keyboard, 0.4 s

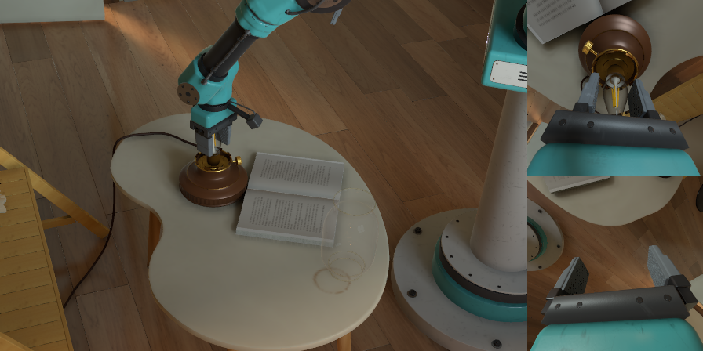R 150 960 1836, -31 93 -21, -94 -26 22, 94. L -69 1142 1553, 0 100 0, -64 -1 -77, 47. Camera 1265, 2 62 78, 100 -4 0

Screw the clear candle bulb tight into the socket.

L> x15
